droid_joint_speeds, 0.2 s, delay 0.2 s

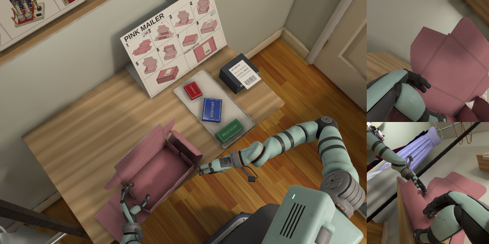R joints 44 52 -51 132 41 -40 41, 406 -6 923, 28 47 -84, 42 73 54, 32, tips 13 17 105, 18 61 105, 3 62 105. L joints 7 43 -5 109 111 -23 27, 505 226 935, 29 -95 -10, -96 -28 -10, 56, tips 13 -5 104, 18 -73 105, 3 -74 105. Torso joints 219. Base. Camera 217 257 2222, 28 -23 -93, -64 -77 0

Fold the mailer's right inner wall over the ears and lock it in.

[1.49, 0.66, -1.83, -0.33, 0.56, 1.74, -1.00, 0.60, 0.000, 0.000, 0.000, 0.000, 0.000, 0.000, 0.000, 0.000, 0.000, 0.00, 0.00, 0.00, 0.00, -0.01, 0.01, 0.01, 0.33, -0.003, -0.003, 0.005, 0.000, 0.000, 0.000, 0.000, 0.005, 0.002, 0.000, 0.000, 0.000, 0.00]
